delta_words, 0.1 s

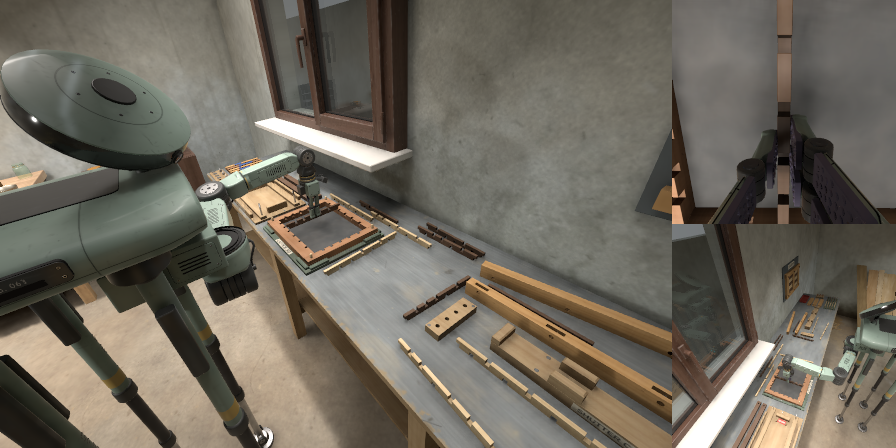R -168 606 1111, 0 100 0, 55 0 -84, 9. Base. Camera 672, -6 52 85, 99 12 0

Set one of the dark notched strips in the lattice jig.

R right 1 down 2 tipaway 0 close 9 B500500500
